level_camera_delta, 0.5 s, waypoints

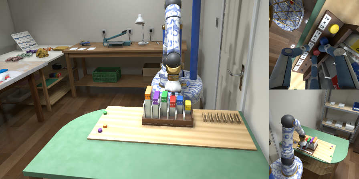R 175 557 1091, -2 99 -10, -18 -11 -98, 30, tips 0 -24 147, 19 12 146, -19 12 146. Base. Camera 596, -2 38 92, 100 5 0

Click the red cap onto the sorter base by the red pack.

R500484499498501500486t500509500i494495501m505496501 B500500500
